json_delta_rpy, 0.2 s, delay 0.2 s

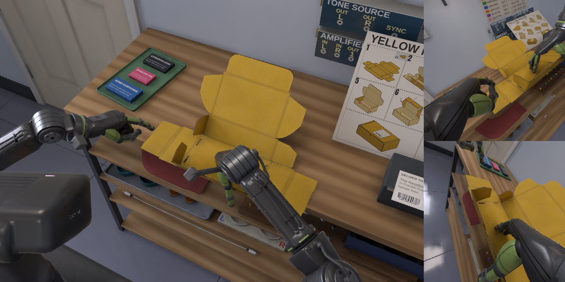R 491 -41 799, -3 -3 -100, 78 62 -5, 96, tips 16 -12 123, 21 105 125, 4 108 125, -13 107 122, -28 104 102. L 466 223 850, 19 -36 -91, -91 27 -30, 0, tips 32 -78 94, 29 -110 121, 5 -40 64, -10 -38 59, -22 -37 54. Base. Camera -51 -345 1704, 55 34 -76, 47 -88 -6

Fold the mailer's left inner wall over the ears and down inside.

{"right": {"grip": 0.92, "middle": {"middle_x": 0.0, "middle_y": -1.3, "middle_z": 1.0}}, "left": {"position": {"x": 7.6, "y": 6.5, "z": 0.4}, "rotation": {"roll": -3.8, "pitch": -2.3, "yaw": 7.3}}}
